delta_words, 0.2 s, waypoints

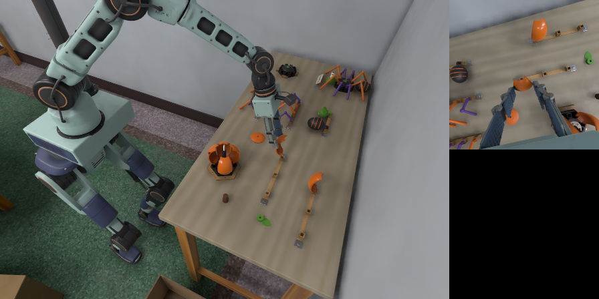R 184 650 610, 31 94 -14, -41 -1 -91, 48. Base. Camera 1569, 1 76 65, 100 -1 0

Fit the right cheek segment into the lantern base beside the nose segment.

R left 36 up 17 near 26 tipaway 1 ccw 7 close 6 B500500500
